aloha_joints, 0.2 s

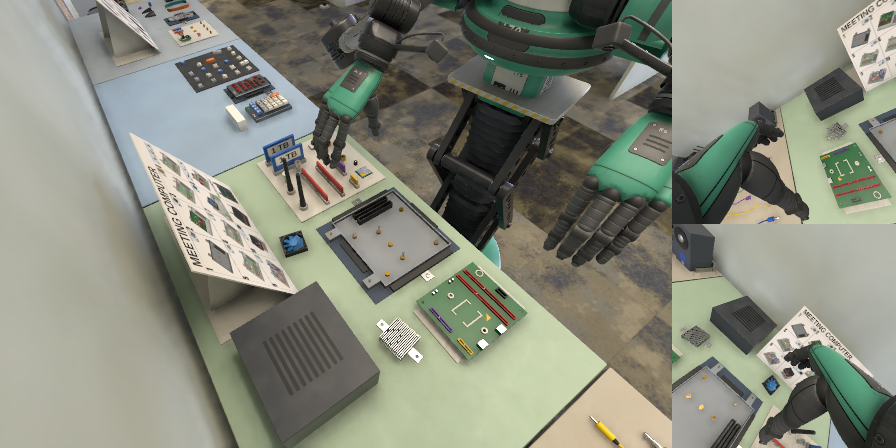R joints 56 25 -47 112 31 -104 53, 488 -63 289, 0 0 -100, 100 0 0, 96, tips 15 -12 123, 21 106 124, 4 106 125, -13 107 122, -28 104 102. L joints 38 62 -12 123 60 -96 35, 445 296 346, 0 0 -100, -100 0 0, 96, tips 15 12 123, 21 -106 124, 4 -106 125, -12 -107 122, -28 -104 102. Torso joints 384. Base. Camera 846 295 703, -39 -47 -79, -72 69 -5
[0.662, 1.083, -0.210, 2.149, 1.052, -1.671, 0.604, 1.00, 0.015, 0.012, 0.123, 0.021, -0.106, 0.124, 0.004, -0.106, 0.125, -0.012, -0.107, 0.122, -0.028, -0.104, 0.102, 0.981, 0.438, -0.816, 1.954, 0.548, -1.823, 0.920, 1.00, 0.015, -0.012, 0.123, 0.021, 0.106, 0.124, 0.004, 0.106, 0.125, -0.013, 0.107, 0.122, -0.028, 0.104, 0.102, 0.384, 0.000, 0.000, 0.000]

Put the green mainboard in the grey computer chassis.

[0.663, 1.083, -0.211, 2.149, 1.052, -1.672, 0.604, 0.94, 0.015, 0.012, 0.123, 0.018, -0.106, 0.124, 0.004, -0.072, 0.118, -0.012, -0.083, 0.121, -0.027, -0.092, 0.107, 0.982, 0.438, -0.815, 1.954, 0.548, -1.823, 0.920, 1.00, 0.015, -0.012, 0.123, 0.021, 0.106, 0.124, 0.004, 0.106, 0.125, -0.013, 0.107, 0.122, -0.028, 0.104, 0.102, 0.384, 0.000, 0.000, 0.000]
